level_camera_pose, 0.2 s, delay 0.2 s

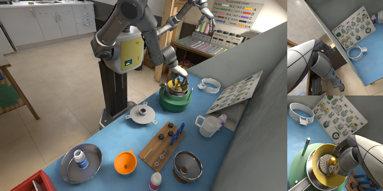R 267 515 738, 0 100 -1, 96 0 -29, 34, tips 14 25 134, 26 75 135, 6 76 135, -11 43 71. L 510 267 1190, 0 100 0, -74 0 67, 104, tips 9 10 133, 25 -112 135, 7 -113 135, -11 -113 131. Base. Camera 1464, 4 65 76, 100 -7 0
R567629435500600499596500471034t500500500i500500500m500500500r500500500 L627567548500600500426500567104t500500500i500500500m500500500r500500500 B500500500

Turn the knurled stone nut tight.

R567629434500600500600500496026t501504500i500496500m500496500r500501500
